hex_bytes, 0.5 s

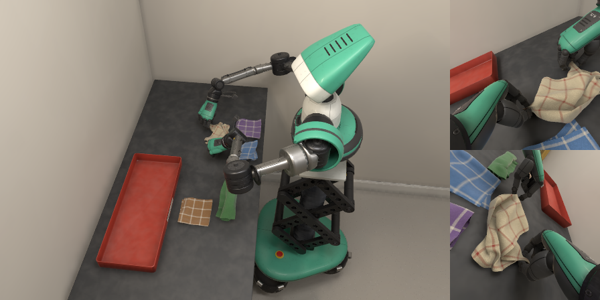R -83 1367 1417, -9 99 5, -39 1 -92, 0, tips 16 37 121, 17 57 122, 6 44 70, -10 40 62, -21 39 56. L -39 1352 1237, 5 95 30, 99 -2 -12, 0, tips 16 -39 124, 18 -53 124, 7 -45 63, -10 -43 56, -22 -42 51. Base. Camera 2229, 0 74 68, 100 0 0

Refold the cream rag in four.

800800800800800800E4A7F779A82B7F485681D8018018088027FE8197F7806812800800800800800800FFF800800800800800800800800800800800800800800800800800800
